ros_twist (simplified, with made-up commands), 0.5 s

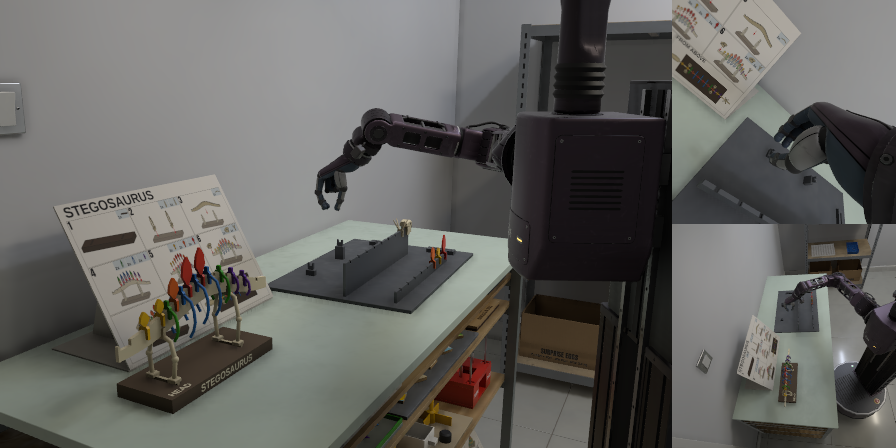R 413 -486 201, 2 0 -100, 91 -40 2, 15, tips 12 25 105, 20 53 105, 5 53 106, -8 34 55, -18 33 50. Base. Camera 342 908 474, 4 -97 -22, -100 -4 0

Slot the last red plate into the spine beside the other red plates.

twist: {linear: {x: -0.167, y: -0.156, z: -0.043}, angular: {x: 0.00, y: 0.00, z: 0.00}}
gripper: {position: 0.015}
thumb: {thumb_x: 0.000, thumb_y: 0.000, thumb_z: 0.000}
index: {index_x: 0.000, index_y: 0.000, index_z: 0.000}
middle: {middle_x: 0.000, middle_y: 0.000, middle_z: 0.000}
ring: {ring_x: 0.000, ring_y: 0.000, ring_z: 0.000}
little: {little_x: 0.000, little_y: 0.000, little_z: 0.000}
cmd_vel: {linear: {x: 0.000, y: 0.000}, angular: {z: 0.000}}
